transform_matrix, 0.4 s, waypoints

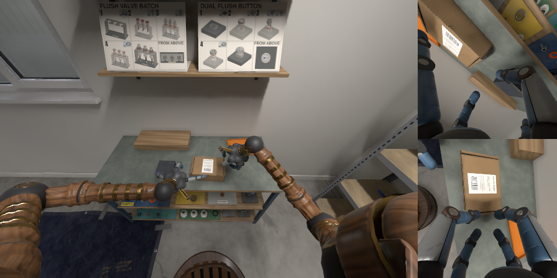R 641 -202 204, 39 25 -88, 55 -84 0, 50, tips 0 -35 179, 35 0 179, 0 35 179, -34 0 179. L 605 101 159, 70 -14 -70, -68 14 -72, 60, tips 0 40 179, 146 0 158, 0 -40 179, -146 0 158. Base. Camera 118 -11 916, 71 -9 -69, -13 -99 0
right matrix: 0.738 0.548 0.393 0.641 0.486 -0.837 0.253 -0.202 0.468 0.004 -0.884 0.204; gripper: 0.050; thumb: 0.000 -0.035 0.179; index: 0.035 0.000 0.179; middle: 0.000 0.035 0.179; ring: -0.034 0.000 0.179
left matrix: -0.199 -0.682 0.704 0.605 -0.980 0.137 -0.145 0.101 0.003 -0.719 -0.695 0.159; gripper: 0.060; thumb: 0.000 0.040 0.179; index: 0.146 0.000 0.158; middle: 0.000 -0.040 0.179; ring: -0.146 0.000 0.158
base: 0.000 0.000 0.000

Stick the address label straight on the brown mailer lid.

done
